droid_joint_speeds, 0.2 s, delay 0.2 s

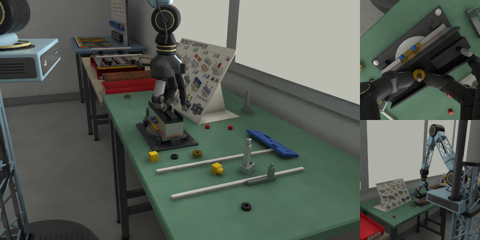R joints 8 31 -3 131 7 19 -76, 530 -78 98, -1 2 -100, 52 85 1, 16, tips 0 -22 158, 30 94 176, 0 17 160, -30 94 176. Torso joints 605. Base. Camera 371 -1009 423, 20 91 -36, 98 -21 1

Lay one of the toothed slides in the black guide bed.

[-0.03, -0.17, -0.15, -0.13, 0.07, 0.31, 0.28, 0.82, 0.000, 0.000, 0.000, 0.000, 0.035, -0.026, 0.000, 0.009, 0.001, 0.000, 0.058, -0.036, -0.001, 0.000, 0.000, 0.00]
